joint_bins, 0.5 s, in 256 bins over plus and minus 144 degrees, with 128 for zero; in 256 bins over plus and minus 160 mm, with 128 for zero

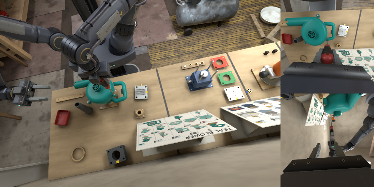R joints 52 22 27 105 54 83 -129, 405 -196 336, 18 98 -7, -98 18 -1, 45. L joints -7 27 35 84 -30 89 39, 415 76 342, 0 0 -100, 12 99 0, 32. Torso joints 525. Base. Camera 714 242 888, -36 -3 -93, 19 98 -10

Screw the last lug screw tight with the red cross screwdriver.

128 128 128 128 128 128 128 105 135 130 138 128 124 130 78 52 128 128 128 128
